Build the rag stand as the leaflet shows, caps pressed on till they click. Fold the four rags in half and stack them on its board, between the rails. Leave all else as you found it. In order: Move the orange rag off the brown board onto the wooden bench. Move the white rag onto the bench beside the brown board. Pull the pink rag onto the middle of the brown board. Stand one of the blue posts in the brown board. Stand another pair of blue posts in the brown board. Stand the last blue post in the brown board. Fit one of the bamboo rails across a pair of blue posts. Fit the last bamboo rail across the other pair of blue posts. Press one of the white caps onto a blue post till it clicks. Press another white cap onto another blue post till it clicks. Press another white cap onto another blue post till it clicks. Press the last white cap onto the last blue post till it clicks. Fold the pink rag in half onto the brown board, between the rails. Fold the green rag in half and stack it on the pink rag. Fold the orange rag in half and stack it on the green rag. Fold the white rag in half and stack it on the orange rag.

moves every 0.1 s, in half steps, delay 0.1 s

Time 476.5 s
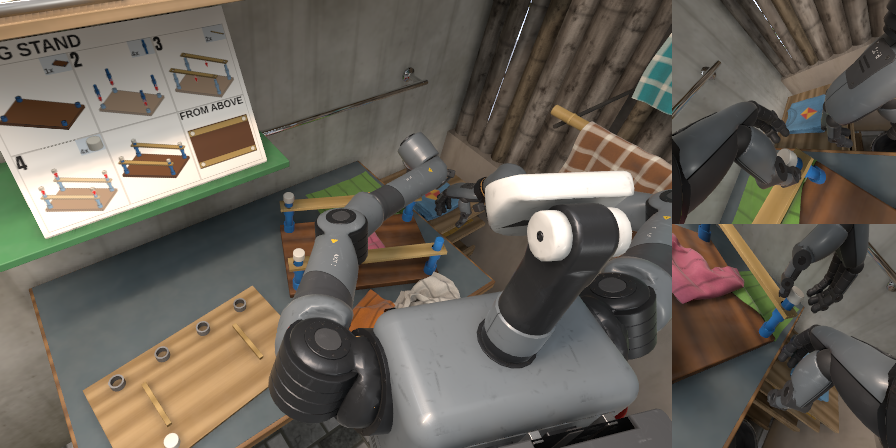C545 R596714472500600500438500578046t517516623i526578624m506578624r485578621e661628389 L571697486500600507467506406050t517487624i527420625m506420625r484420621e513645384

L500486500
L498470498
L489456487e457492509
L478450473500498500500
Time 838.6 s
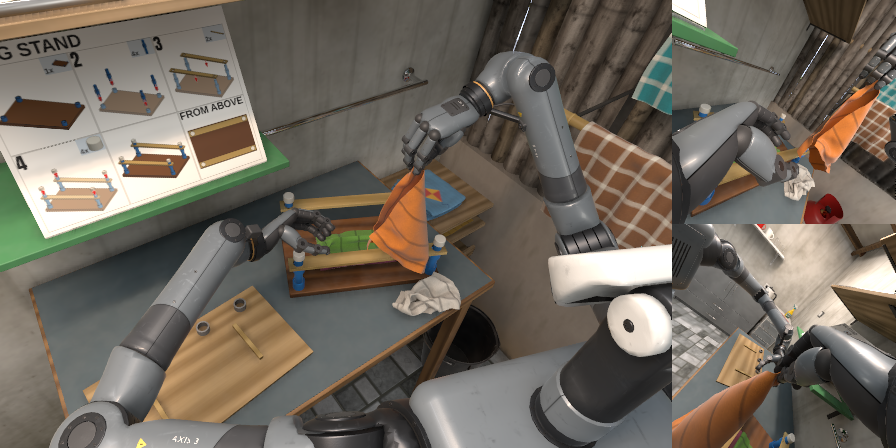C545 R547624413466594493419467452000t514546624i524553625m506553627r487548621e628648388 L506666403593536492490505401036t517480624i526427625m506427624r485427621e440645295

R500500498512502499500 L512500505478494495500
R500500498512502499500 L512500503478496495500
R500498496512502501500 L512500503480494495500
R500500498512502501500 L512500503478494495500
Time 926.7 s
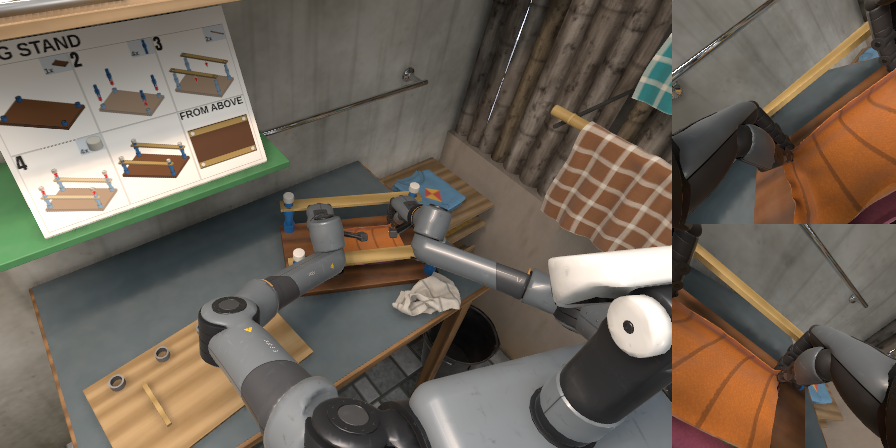C545 R555717466494596527476472593000t515547623i524554626m506553627r487548621e634675372 L506717457496596527514527405000t516460624i524449625m506451625r487452621e469656342

R500504498
hold
R500500500
hold
Rt506529486
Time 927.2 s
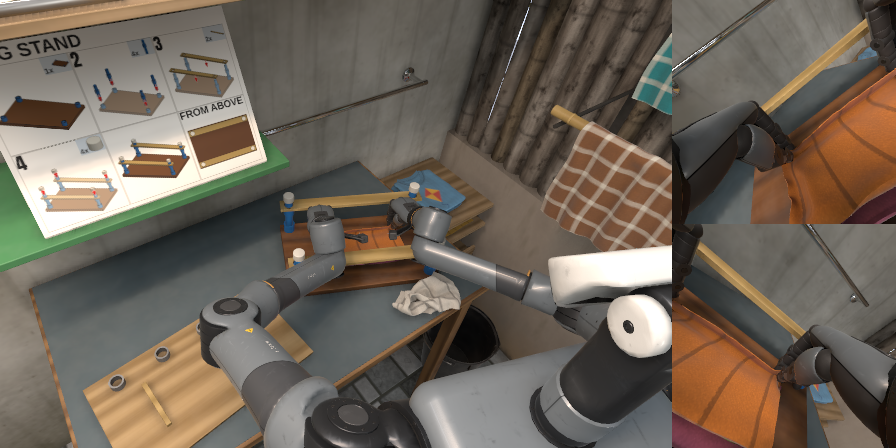C545 R555718466494596527476472593000t515547623i524554626m506553627r487548621e634676372 L507718456496596527514527405000t516460624i524449625m506451625r487452621e469657342

Rt504518492i499487495m500492495r500504500 Lt503478490i499512495m500505496r500496500
Rt501496500i500501499m500503498r499510500 Lt502496497i500499498m500494499r499493500
Rt501482501i501506499m500511499r499513500 Lt501508499i501490500m500487499r499489500
Rt502484500i501512500m500510499r499509500 Lt501511500i501487500r499493500
Rt502486499i501508499m500507499r499507500 Lt500512501i501489499m500491500r499492500
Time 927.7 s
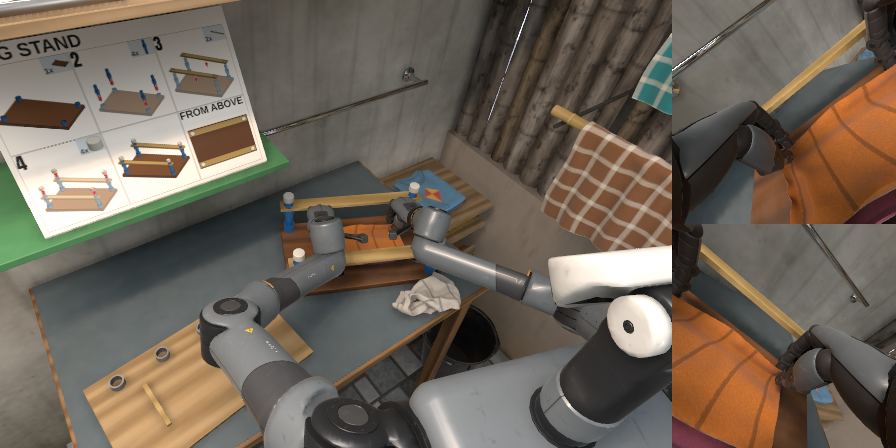C545 R555718466494596527476472593005t516537624i524558625m506560625r486559621e634676372 L507718456496596527514527405004t517462622i524443625m506442624r487444621e469657342

Rt501495499i500504499m500502499 Lt500505501i500496500m500497501r499494500
Rt500499500i500499500 Li500501500
Rt500502500i500501500r500499500 Lt500499500
Rt500507499i500498500m500499500r500496500
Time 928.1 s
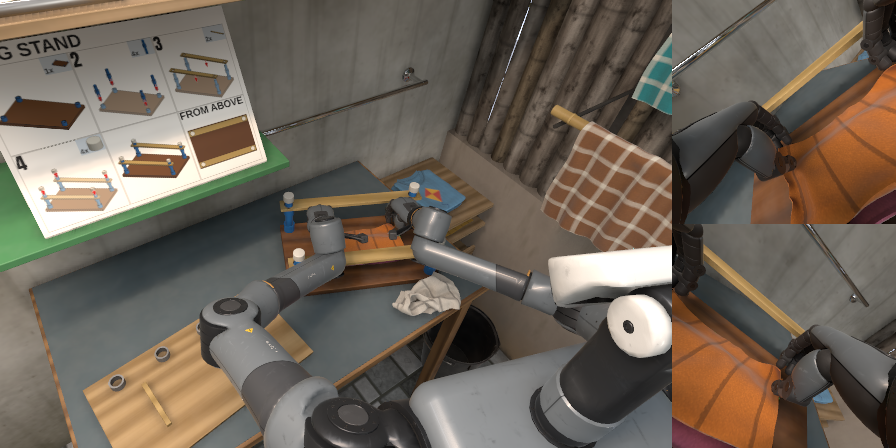C545 R555718466494596527476472593018t517530623i525564625m506564624r486563621e634676372 L507718456496596527514528405017t517470624i525436625m506437625r486437621e469657342

Rt501512497i500495498m500497499
Rt501513496i499493498m500497499
Rt500495502i500501501m500500501r500503500
Rt499490503m500502501
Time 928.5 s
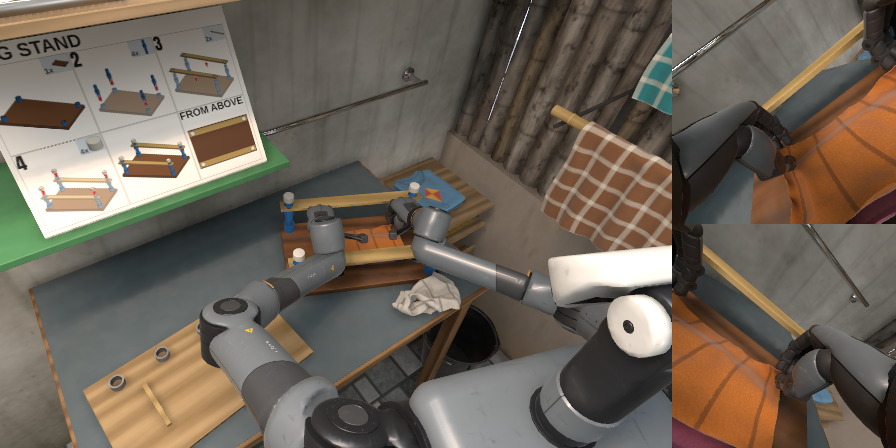C545 R555718466494596527476472593002t518542620i525559623m506561623r486560621e634676372 L507718456496596527514528405016t517470623i525437625m506437625r486436621e469657342

hold
hold
R500492500 L500492498500502500500
R500482498 L498482498
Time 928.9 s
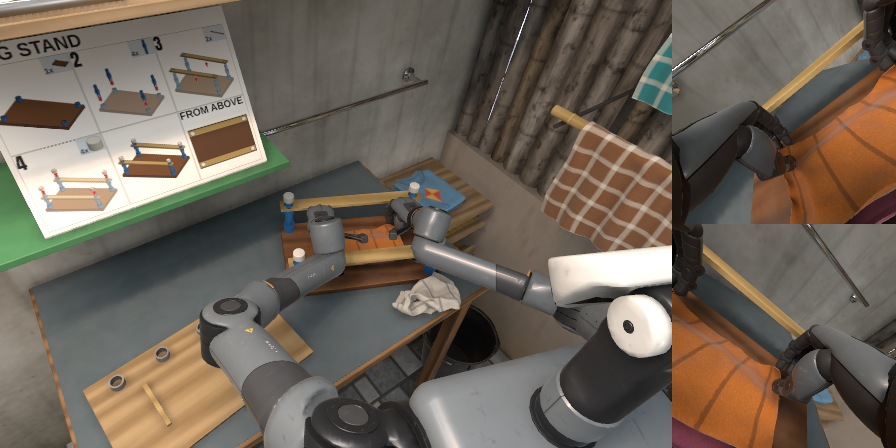C545 R555718466494596527476472593016t517531624i525563625m506563624r486563621e634676372 L507718456496596527513527405016t517470623i525437625m506437625r486436621e469657342

R502468496500500502500 L498468498
R502462496 L500462496
R504460496 L500458494
R504458494 L500460492498500500500
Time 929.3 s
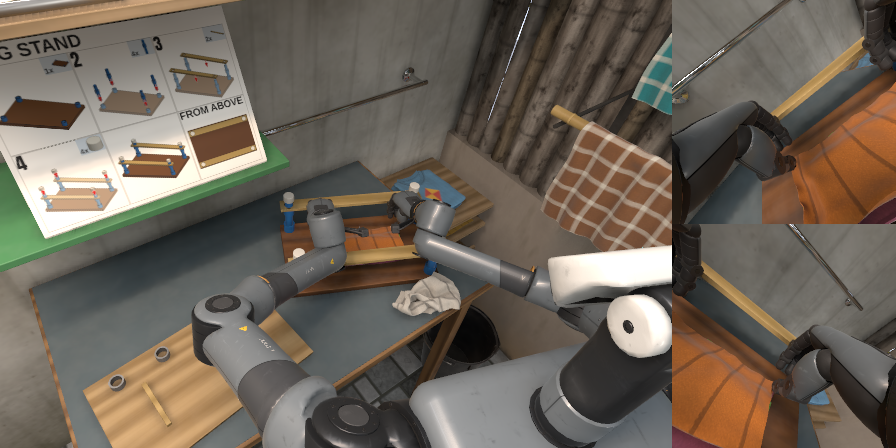C545 R556711465493596527477472593016t517531624i525563625m506563624r486563621e636675373 L507711456496596527513528405016t517470623i525437625m506437625r486436621e467654342

R502458492498500500500 L500460492
R501460490 L500460492498502500500e486470499
R500458492 L502460492
R502458492498500498500e509480511 L502458492498500500500
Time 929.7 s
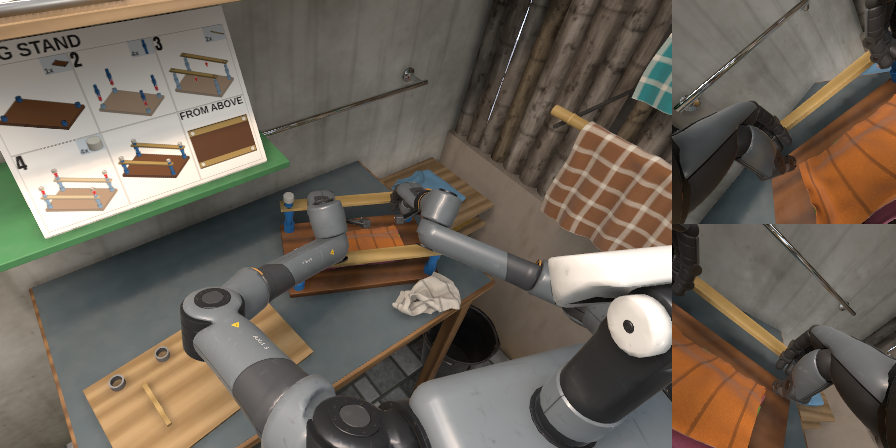C545 R556702463493596526477473593016t517531624i525563625m506563624r486563621e638672374 L507702454497596526512527404016t517470623i525437625m506437625r486436621e464649341

R503460490 L503462490
R503460490498498500500 L501458490498500500500
R501460490498498500500 L503458490498502500500
R502460492 L503460490
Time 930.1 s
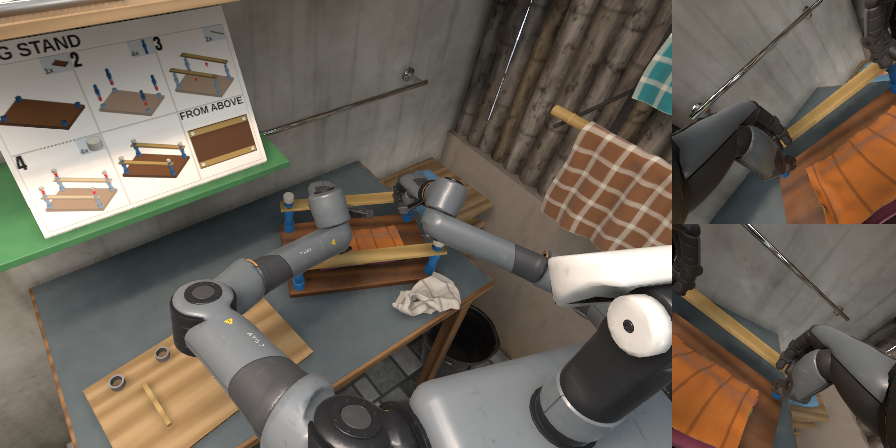C545 R557693461493597525476474594016t517531624i525563625m506563624r486563621e640669375 L507693452497597525512525404016t517470623i525437625m506437625r486436621e461644340

R500462492498500500500 L502464492498500500500
R500468492 L500468494
R500478494 L500478496498502500500
R500484498 L500484496
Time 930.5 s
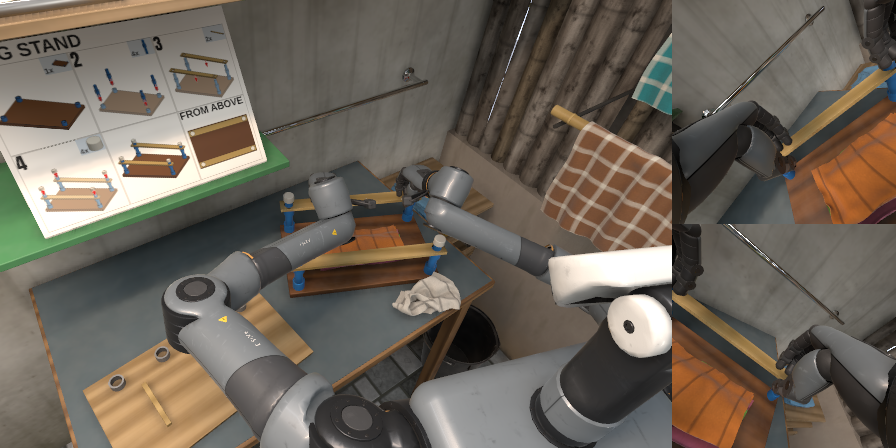C545 R557686460493597524476475594016t517531624i525563625m506563624r486563621e640666377 L507686450497597524512525404016t517470623i525437625m506437625r486436621e460640340

R500490498
hold
hold
hold
R500492500496496504500t500495500i500505500m500505500r500505500 L502492494502502500500t500505500i501494500m500495500r500495500
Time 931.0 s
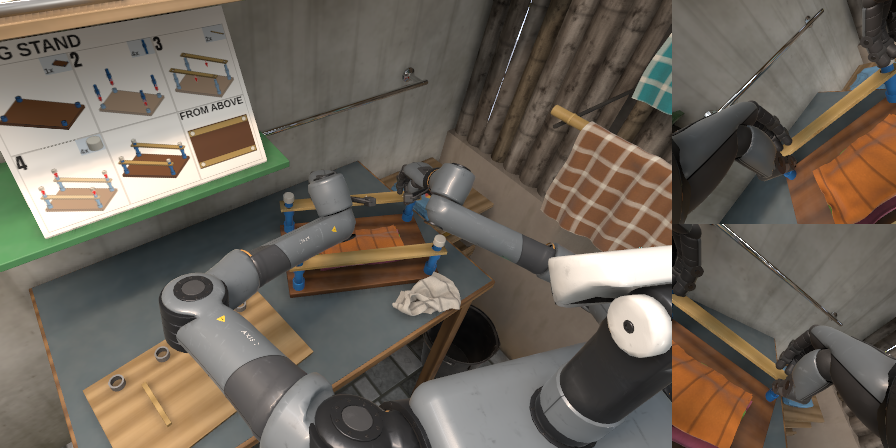C545 R557684459493597524476475594016t517531624i525563625m506563624r486563621e640666377 L507684450497597524511524404016t517470623i525437625m506437625r486436621e459639339

R500480498493490510500t500490500i501510500m500510500r499509500 L503484486504504498500t500507500i501493500m500493500r499493500e487486489
R500466496491486515500r499509500e520484501 L503476476504506496500e479486479
R498458496487482519500 L506472468506510496500e474490470
R498454494485480521500 L508470466508512497500
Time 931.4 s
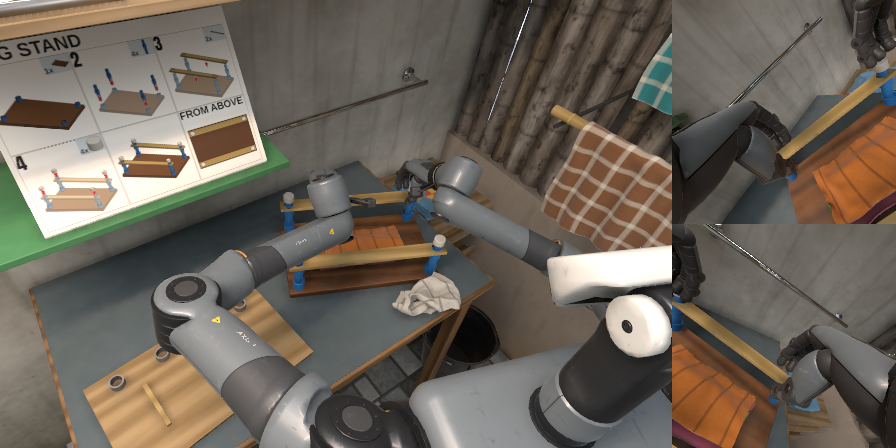C545 R557681459486597519471478593032t517523624i526571625m506572624r485571621e643664377 L508681447499596526509526404028t517476623i526431625m506431625r485430621e457637337

R499460492485480521500 L508472468506512494500
R497466492485482521500 L508474468506510494500
R495470492485480521500 L512478467506512494500
R493476488483480519500 L516482465506512496500
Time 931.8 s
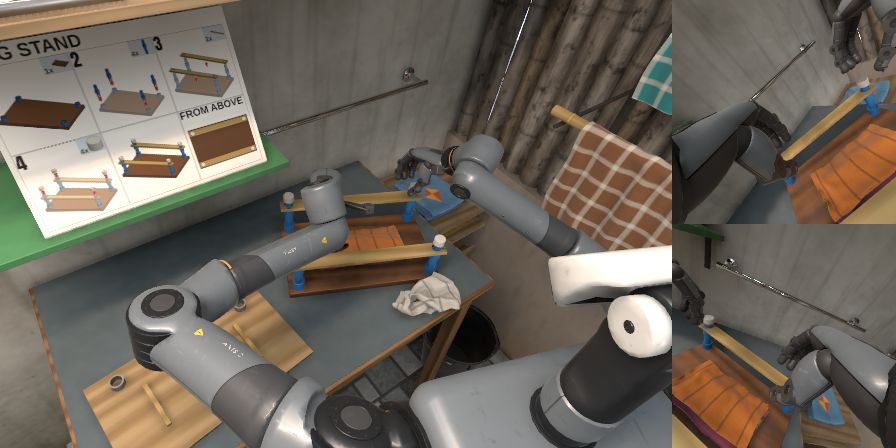C545 R556672457469595504461483591036t517521624i526573625m506573625r485573621e646660377 L510675440505595532501532405030t517476623i526430625m506430625r485429621e451635330

R493480486483480517500 L518486465504512496500
R493482486483478517500 L522490465504512494500
R493484486483478517500 L526492466504512494500
R491488485483478517500 L526496466504512496500
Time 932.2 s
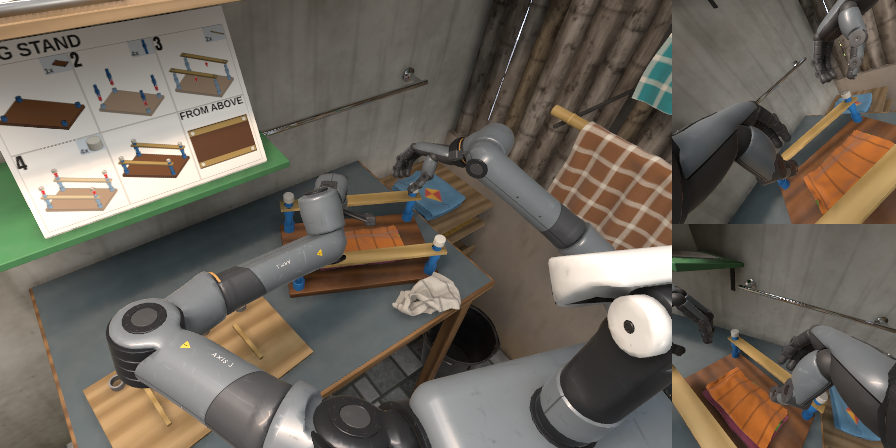C545 R554667453457589486449488585036t517521624i526573625m506573625r485573621e646659378 L514672433511593535494536407030t517476623i526430625m506430625r485429621e448635324

R491490483483478517500 L526496466504512496500
R491492481481478515500 L526498466502512496500e491494483
R489492481481478515500 L526498466502512496500
R489492483483478515500 L526498468504512496500
